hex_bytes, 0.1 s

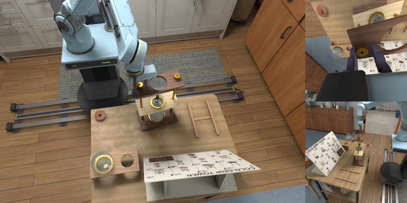R -61 674 462, 0 100 1, 96 0 27, 33. Base. Camera 1742, 0 87 50, 100 0 0

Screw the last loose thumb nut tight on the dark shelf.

7DC7F97FF80580155E894800800800
